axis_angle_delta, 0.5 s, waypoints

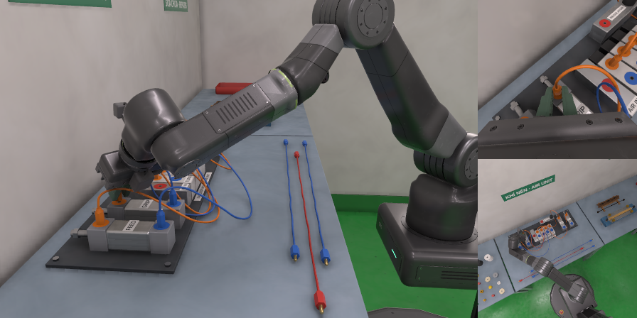R 751 198 878, 50 -42 -76, -64 -77 0, 14. Base. Camera 456 858 1194, 9 -93 -34, -100 -9 -1

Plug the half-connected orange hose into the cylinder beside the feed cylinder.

position: 0.0 -0.1 -2.2; rotation: 0.65 0.76 0.00 2.1; gripper: 0.0
base: 0.0 0.0 0.0
